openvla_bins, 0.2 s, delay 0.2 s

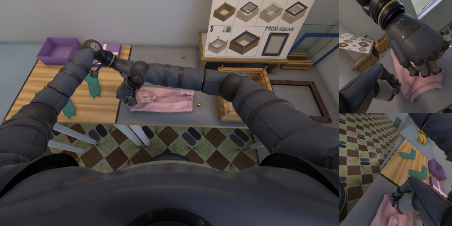R -181 -47 645, 11 40 91, -99 -1 13, 0, tips 13 41 123, 23 49 125, 4 51 125, -13 52 122, -28 54 109. L -177 -156 692, 11 41 91, -99 -1 13, 0, tips 13 -41 124, 23 -50 126, 4 -51 125, -12 -52 121, -28 -54 110. Base. Head 0 66. Camera 1409, 0 -41 -91

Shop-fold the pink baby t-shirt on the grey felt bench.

127 131 135 128 123 130 81 129 128 128 127 129 126 128 132 127 128 129 128 128 128 128 127 131 135 128 122 130 82 128 128 128 128 128 128 128 125 128 128 126 128 128 126 128 128 128 128 128 128
